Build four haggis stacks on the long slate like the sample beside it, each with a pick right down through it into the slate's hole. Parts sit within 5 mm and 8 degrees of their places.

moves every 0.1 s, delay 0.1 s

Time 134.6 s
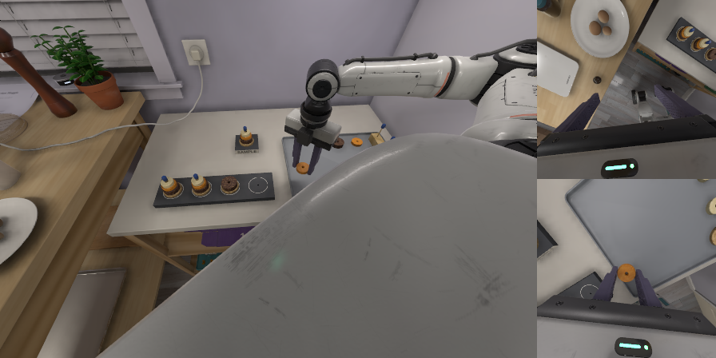C553 R522614345500600500582500443041e595538330 L395554257500600500574500568128e390499183 E458553

R448496492e454504526
R447496492
R448497491
R447498492
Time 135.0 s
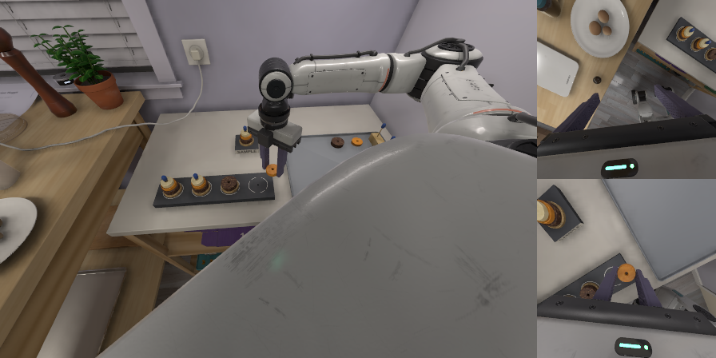C553 R499612341501600500582499443041e574541341 L395554257500600500574500568128e390499183 E458553

R448499492
R454500493
R461502494
R472504496
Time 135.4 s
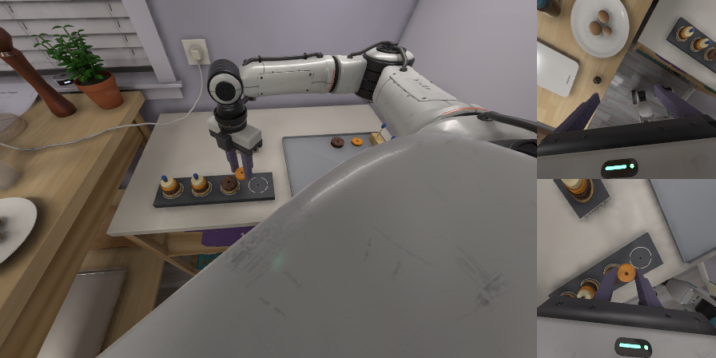C553 R477611337501600499582499443041e551544346 L395554257500600500574500568128e390499183 E458553

R483506497
R492504499
hold
R500500500
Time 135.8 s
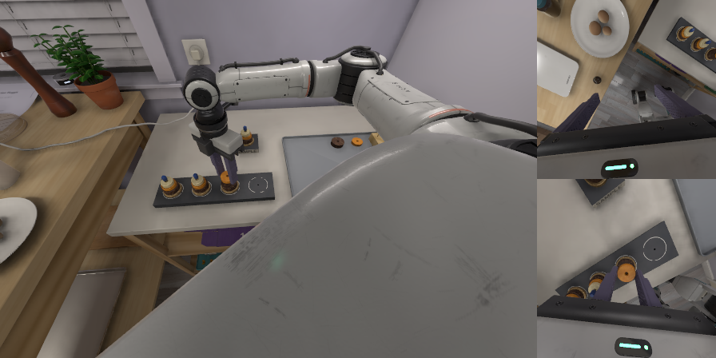C553 R468613336500600500582499443041e542545345 L395554257500600500574500568128e390499183 E458553

hold
hold
R500505500e499499500
R500510500
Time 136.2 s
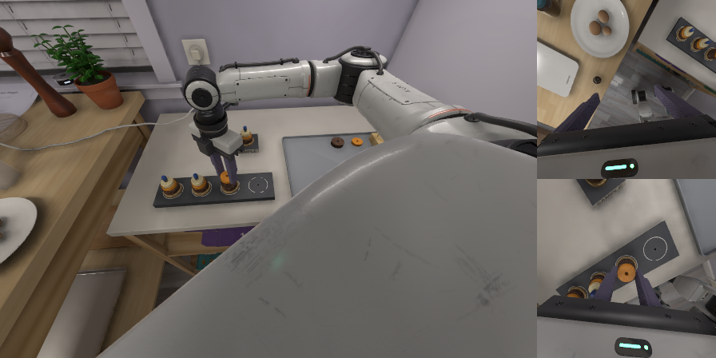C553 R468613336500600500582500443041e542545346 L395554257500600500574500568128e390499183 E458553

R500510500
R500508500
R500505500
R500503500500500500509
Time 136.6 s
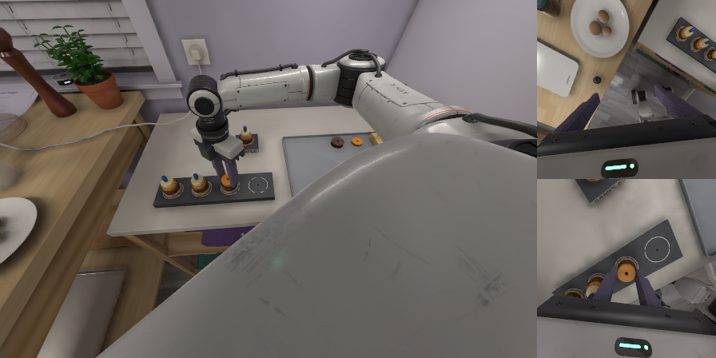C553 R468617336500600500582500443041e542546345 L395554257500600500574500568128e390499183 E458553

R500502500
hold
hold
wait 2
R500490500
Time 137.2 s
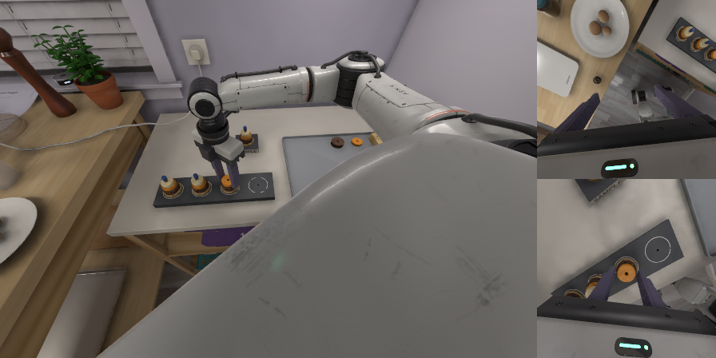C553 R468618336500600500582500443050e542547345 L395554257500600500574500568128e390499183 E458553

R503480500
R518479503
R534483505500500500495
R545490507
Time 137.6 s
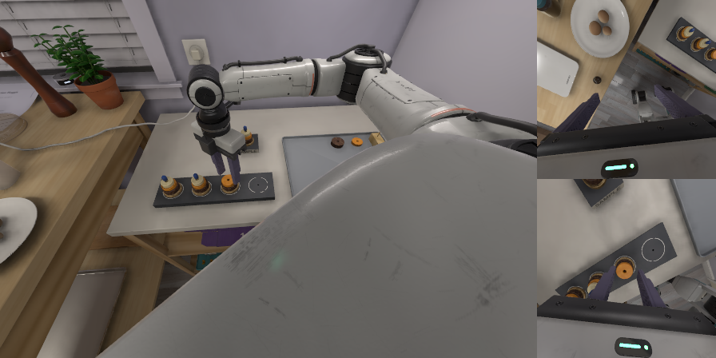C553 R471612336500600500582500443050e546544346 L395554257500600500574500568128e390499183 E458553

R549497507e549494494
R551502507e550493490
R551504507
R551504507
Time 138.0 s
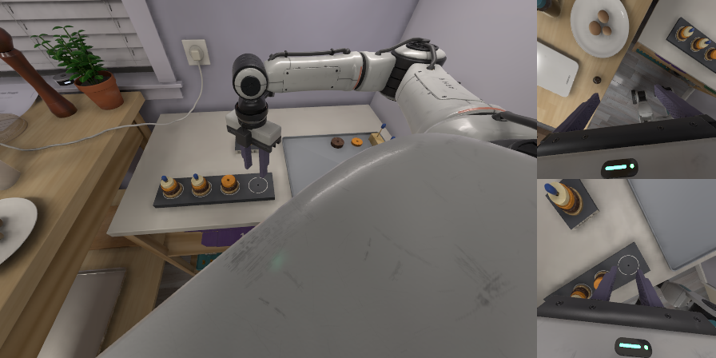C553 R492609339499600500582501443045e568541343 L395554257500600500574500568128e390499183 E458553

R551504507
R550504508
R550505508
R551505507
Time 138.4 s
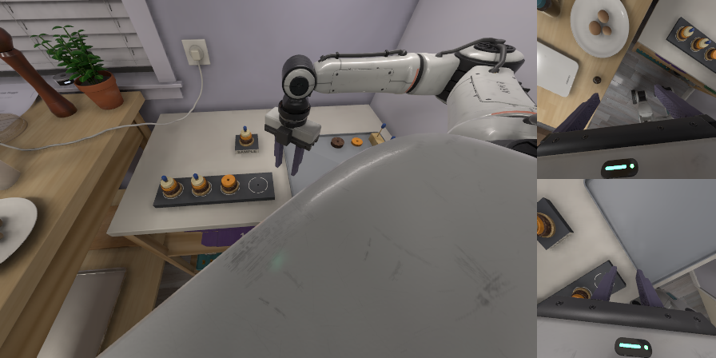C553 R515611343499600500582501443045e590539333 L395554257500600500574500568128e390499183 E458553

R551505507
R551504507
R551504507
R550504508e524492466
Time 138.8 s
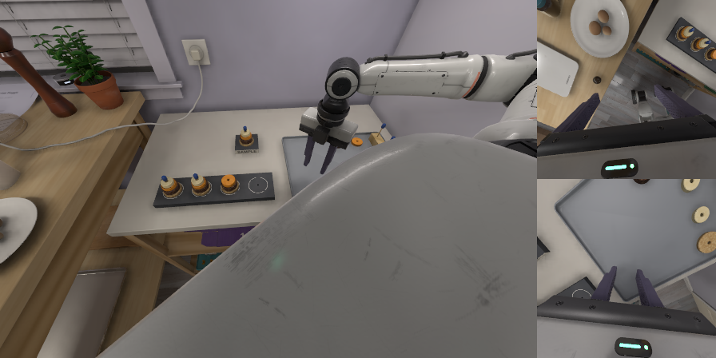C553 R538613346499600500582500443045e607534318 L395554257500600500574500568128e390499183 E458553

R550505508e521493466
R551505507e516493469
R551505507e515492469
R550506508e510493475
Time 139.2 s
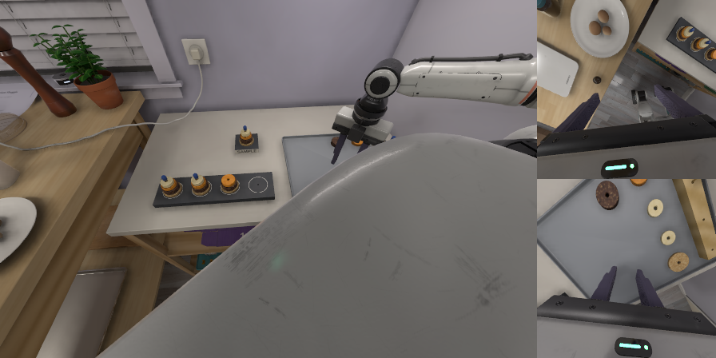C553 R560615350499600499582500443045e617530303 L395554257500600500574500568128e390499183 E458553

R549507507e508495478
R544507506e506496482
R537508505e504499488
R526508504e502500494
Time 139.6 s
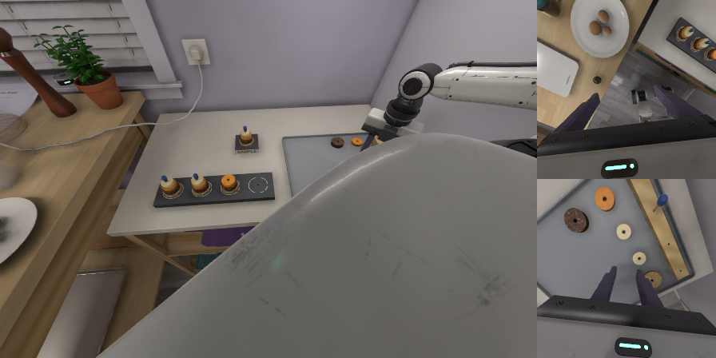C553 R581618353499600500582500443045e621528293 L395554257500600500574500568128e390499183 E458553

R516508503
R508505501
hold
R500500500
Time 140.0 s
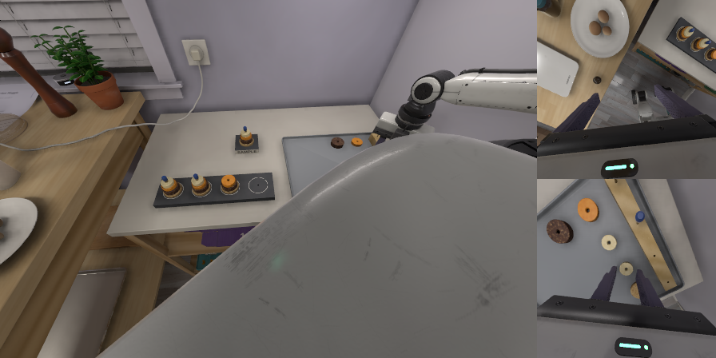C553 R590622354499600500582500443045e621528291 L395554257500600500574500568128e390499183 E458553

hold
hold
R500506500
R500512500
R500514500
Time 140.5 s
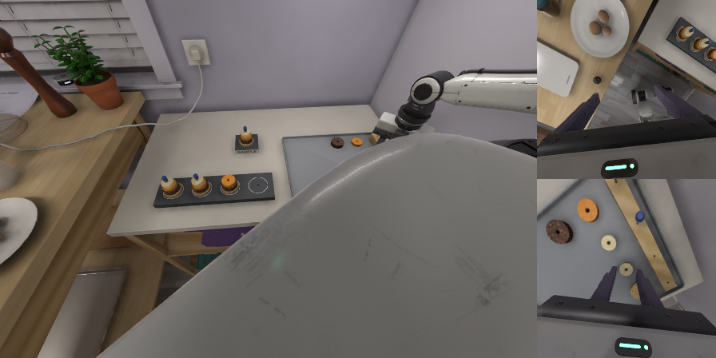C553 R590623354500600500582500443045e621528292 L395554257500600500574500568128e390499183 E458553

R500512500
R500509500
R500506500
R499503500
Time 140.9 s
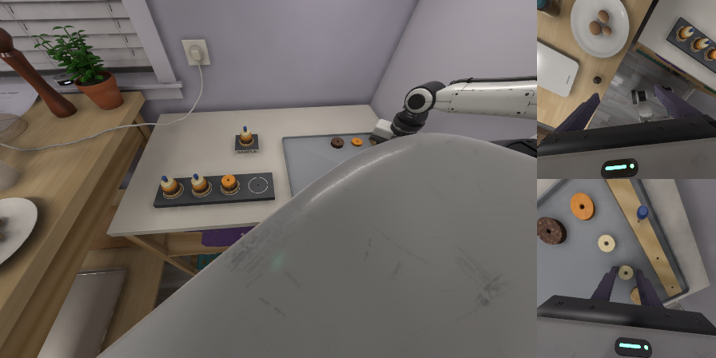C553 R590628354500600500582500443045e620528294 L395554257500600500574500568128e390499183 E458553

hold
R500500500
R500500500500500500487
hold
hold
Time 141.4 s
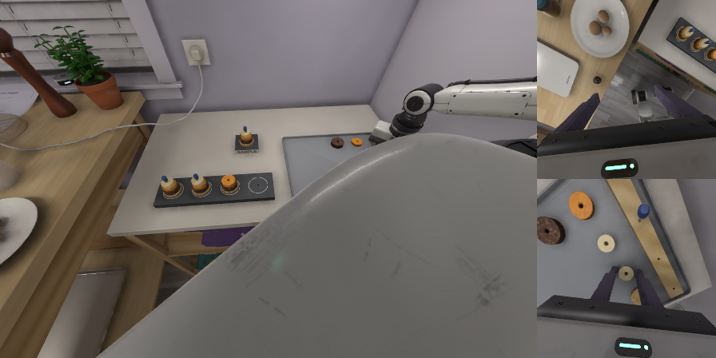C553 R590629354500600500582500443045e620528294 L395554257500600500574500568128e390499183 E458553

hold
hold
hold
R500490500
R498479500
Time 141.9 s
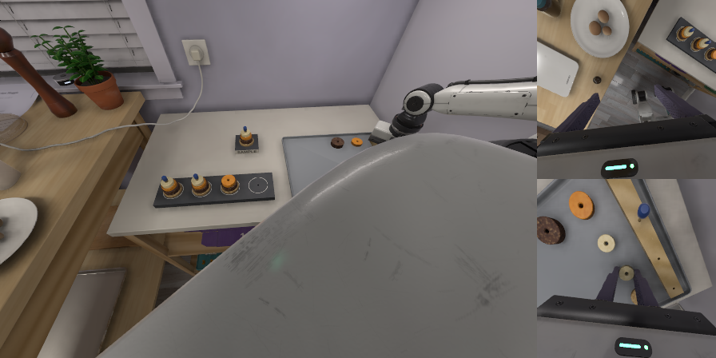C553 R590629354500600500582500443034e620528294 L395554257500600500574500568128e390499183 E458553

R485475498
R470475496
R459481494e498504508
R452488493
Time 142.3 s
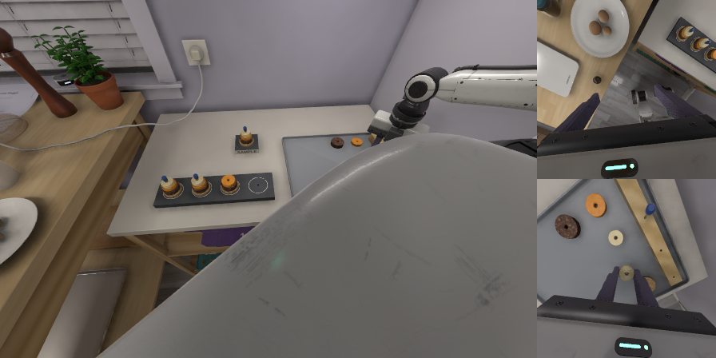C553 R583618353500600500582500443034e621527293 L395554257500600500574500568128e390499183 E458553

R449493493
R449495493
R449496493
R449496492
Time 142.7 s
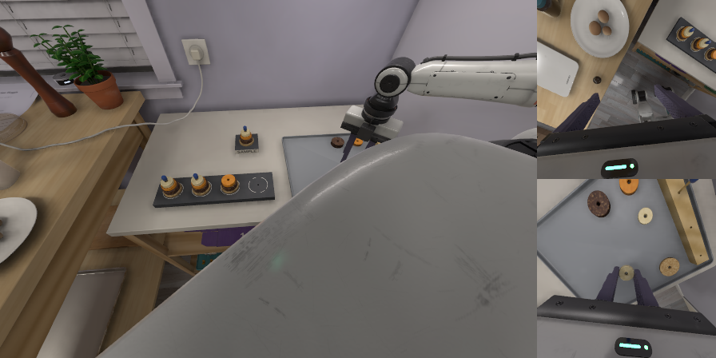C553 R561614350500600500582500443034e617529303 L395554257500600500574500568128e390499183 E458553

R449496492
R449496493
R448496493
R448496492
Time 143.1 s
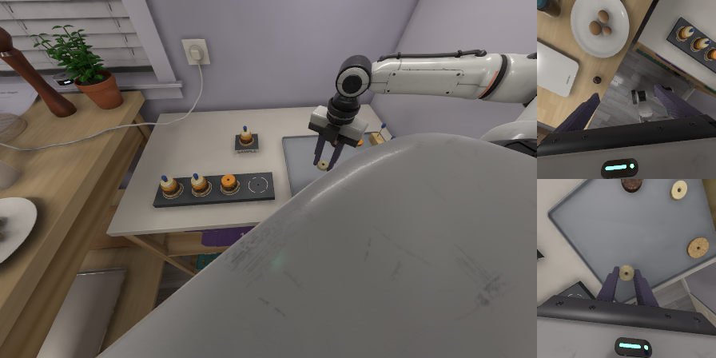C553 R538612346500600500582500443034e607534318 L395554257500600500574500568128e390499183 E458553

R449496493
R449496493e458508532
R449496493
R449496493
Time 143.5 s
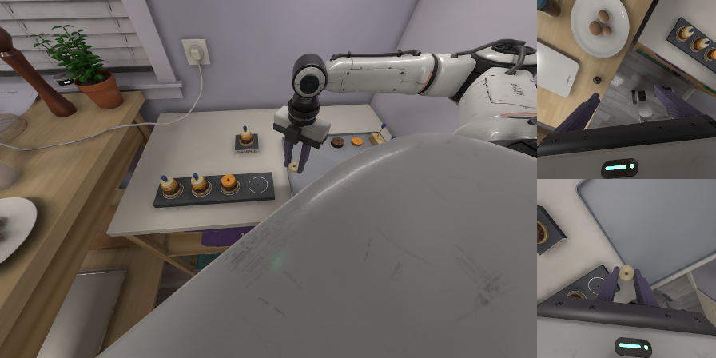C553 R515610343500600499582499443034e589539334 L395554257500600500574500568128e390499183 E458553

R449496492
R449496493
R448497493
R449498493
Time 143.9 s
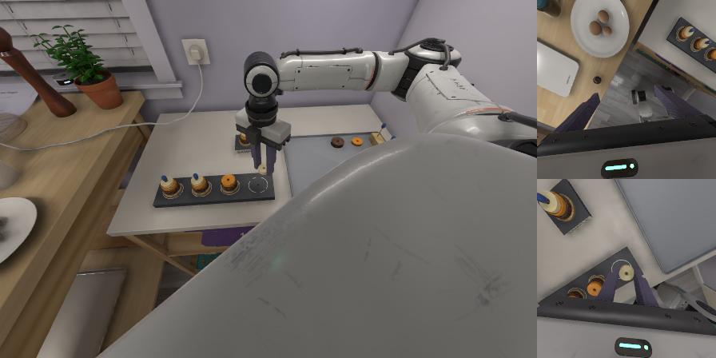C553 R492609339500600499582499443034e567542343 L395554257500600500574500568128e390499183 E458553

R455500493e455500505
R462501494
R473504496
R484506498
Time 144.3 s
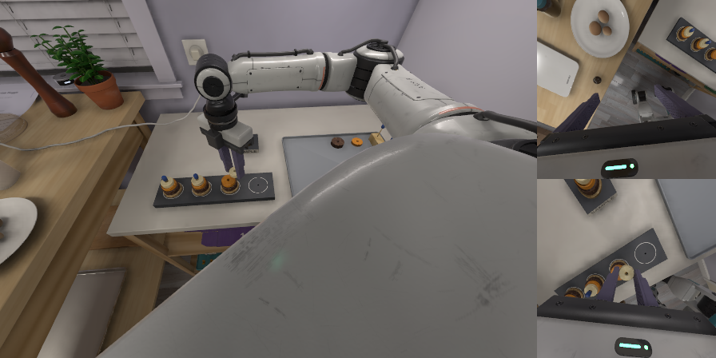C553 R472609336501600499582499443034e546543346 L395554257500600500574500568128e390499183 E458553

R493504499
R498501500
hold
hold
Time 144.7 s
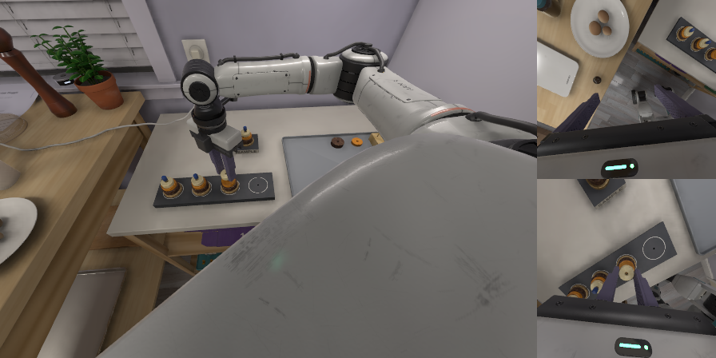C553 R468610336500600500582500443034e542544346 L395554257500600500574500568128e390499183 E458553

hold
R500505500
R500510500
R500510500
R500508500
